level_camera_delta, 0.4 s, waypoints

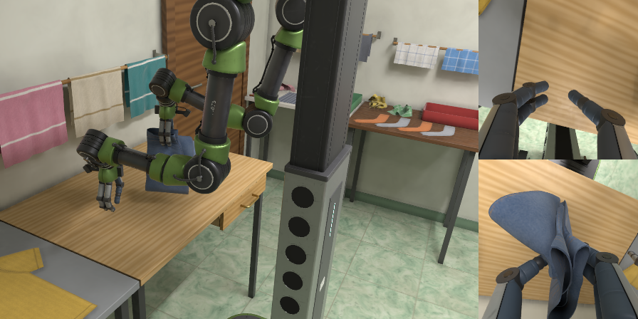R -236 593 1453, -1 99 -12, -9 -12 -99, 11, tips 0 -14 142, 12 15 145, -12 15 145. L -369 699 1179, 0 100 0, 25 0 97, 30, tips 0 24 146, 12 -23 147, -12 -23 146. Base. Camera 1631, 2 41 91, 100 -5 0

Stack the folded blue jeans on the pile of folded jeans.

R488472511504471501489t500520490i500482492m500482493 L500500500500500500501t500500500i500500500m500500501
